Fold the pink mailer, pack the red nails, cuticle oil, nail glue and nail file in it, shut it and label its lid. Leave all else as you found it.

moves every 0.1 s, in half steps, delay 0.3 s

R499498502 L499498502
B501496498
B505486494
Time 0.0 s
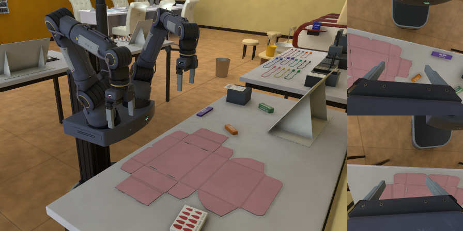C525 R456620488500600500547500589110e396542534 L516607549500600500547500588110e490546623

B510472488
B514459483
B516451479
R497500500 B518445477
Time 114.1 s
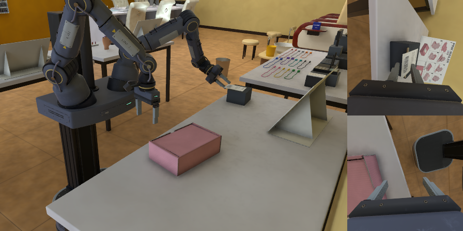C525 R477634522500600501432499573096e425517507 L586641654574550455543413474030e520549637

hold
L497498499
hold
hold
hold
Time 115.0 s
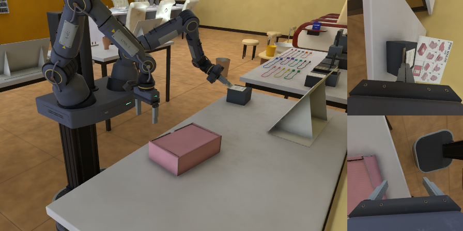C525 R476634521500600501432499573096e425517507 L586639653575547455541412475000e520549637

R549472456500552500460 L486478508
R568462438500574500460 L476444514e476454488
R576456428499584498500 L469416515
R583454423499586498500 L469412515
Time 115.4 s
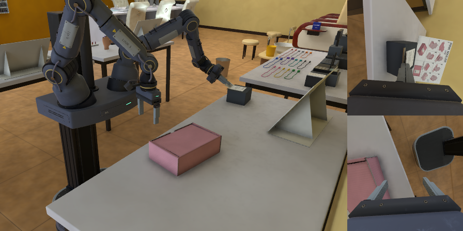C525 R480632519500600501441499581096e425518507 L586638653575548455542412475000e520549637

R583456427500582500460 L473428507
R581458428498578501460 L472458475500502500500
R580456426497576499464 L467482436500504500500
R579458429499570498500 L457496401500506500500
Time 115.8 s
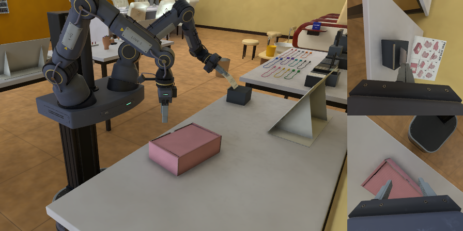C525 R497623504500600501497499600065e430521508 L580622657574550456543413474000e513537636

R574460433499566498500 L451498384500506500500
R568464438499558498500 L447498375500508500500e462458464
R554470448497548499500 L446500373500508500500
R531482470500528500500 L448500377500506500500
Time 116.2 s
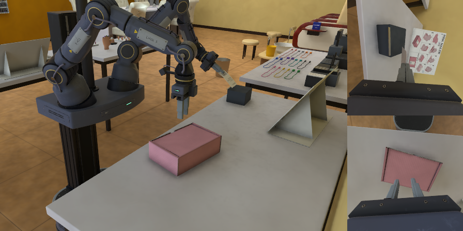C525 R514614489500600501549500587025e441528508 L573619642573550454542413473000e505527632

L447500379500506500500
R498498501499500498500 L446498377500508500500
L445498376500508500500
R497498499 L448500377500506500500e481488454
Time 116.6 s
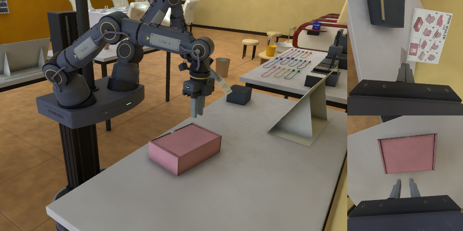C525 R524609480499600501573500569022e451540507 L562619615571550450541413471000e497519625

L448500377500506500500e485492441
L451498384500506500500e486494439
L453498390500506500500e483496436
L454498393500506500500
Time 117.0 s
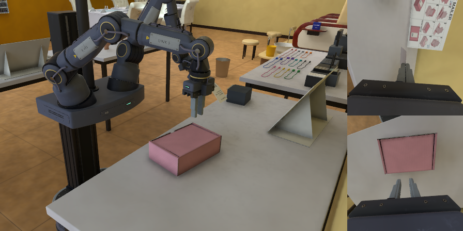C525 R524609480500600500572500569022e451540507 L551620588569550447539413469000e491515618

L454500398498506501500
L456500401
L460498406499504498500
L460498408499504498500
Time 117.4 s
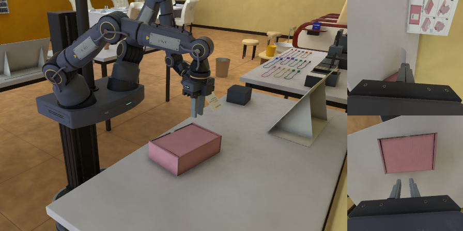C525 R524609480500600500572500569022e451540507 L541620565566550444538414467000e486514605

L460498408500504500500
L459498404500504500500
L460498406500504500500
L460500406500504500500
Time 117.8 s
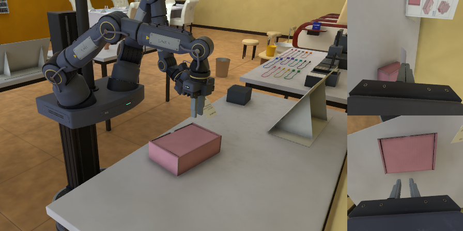C525 R524609480500600500572500569022e451540507 L533620545565550442537413467000e480514591

L460500408500504500500
L459500409500504500500
L458498407500504500500
L461498410500504500500
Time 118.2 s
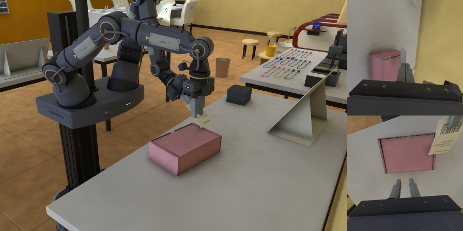C525 R524609480500600500572500569022e451540507 L524620524563550441536413465000e469516578

L462498412500504500500
L465498419500504500500
L471498434499504498500
L483498464
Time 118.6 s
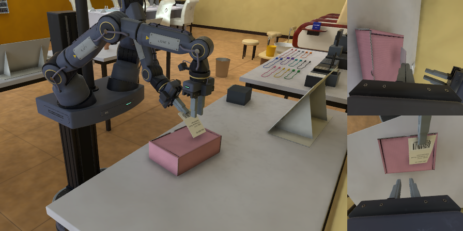C525 R524609480500600500572500569022e451540507 L517620507561550439536414465000e456520568

L493498488
hold
hold
hold
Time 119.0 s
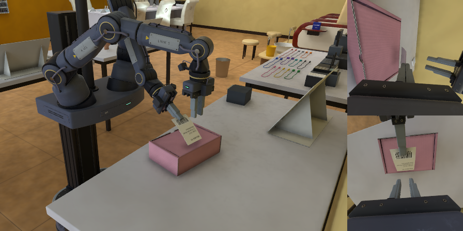C525 R524609479500600500572500569022e451540507 L511620493560550438534413464000e447525562

hold
R500498504 L500500504
hold
hold
hold
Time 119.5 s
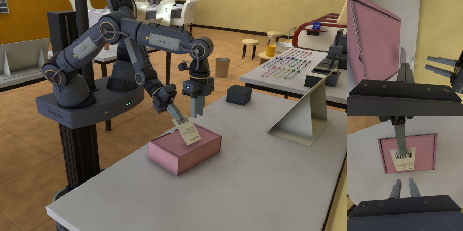C525 R524609480500600500572500569022e451540507 L511620493560550438534413464000e447525562

L494524511
R497504503 L488550518500498500500
R494534507 L484564524e518532469
R491566510 L480556521e517532472
